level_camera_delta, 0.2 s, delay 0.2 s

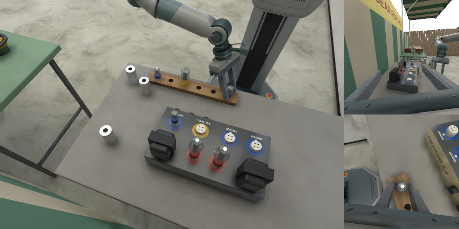R 230 658 518, 29 91 -29, -71 0 -70, 43. L 509 448 178, -99 7 13, 12 -11 99, 128. Base. Camera 701, -2 85 53, 100 2 0

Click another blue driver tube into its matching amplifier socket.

R500501499500500500460 L500500500500500500500 B500500500
